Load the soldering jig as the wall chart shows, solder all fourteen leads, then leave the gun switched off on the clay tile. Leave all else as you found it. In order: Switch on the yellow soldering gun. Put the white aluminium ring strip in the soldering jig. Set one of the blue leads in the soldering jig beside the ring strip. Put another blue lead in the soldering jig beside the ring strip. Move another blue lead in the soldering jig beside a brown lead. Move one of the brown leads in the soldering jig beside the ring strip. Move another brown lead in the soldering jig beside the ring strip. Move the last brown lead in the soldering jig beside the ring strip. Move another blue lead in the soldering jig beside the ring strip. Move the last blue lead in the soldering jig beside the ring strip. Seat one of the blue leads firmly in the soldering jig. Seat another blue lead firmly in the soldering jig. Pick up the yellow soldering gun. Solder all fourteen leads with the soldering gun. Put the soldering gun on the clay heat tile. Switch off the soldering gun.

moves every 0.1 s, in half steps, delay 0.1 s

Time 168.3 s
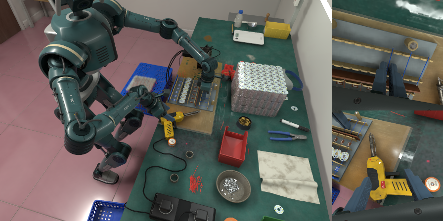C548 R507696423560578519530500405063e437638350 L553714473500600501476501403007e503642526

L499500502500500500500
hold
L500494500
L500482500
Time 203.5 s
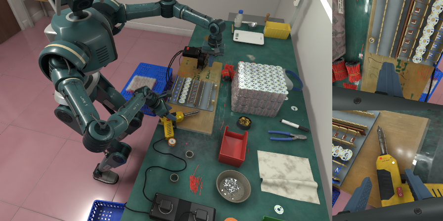C548 R510707434560578519530500405063e447647358 L561681502500600500403500525000e503625550

hold
hold
hold
hold
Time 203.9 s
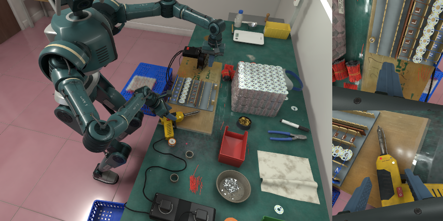C548 R510707434560578519530500405063e447647358 L561681502500600500403500525000e503625550

hold
hold
hold
hold
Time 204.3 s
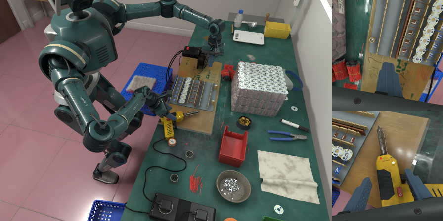C548 R510707434560578519530500405063e447647358 L561681502500600500403500525000e503625550

hold
hold
hold
hold
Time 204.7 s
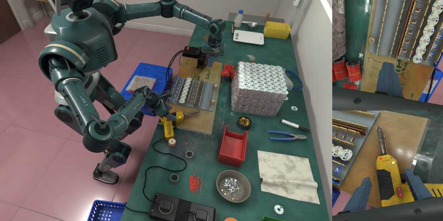C548 R510707434560578519530500405063e447647358 L561681502500600500403500525000e503625550

hold
hold
hold
hold
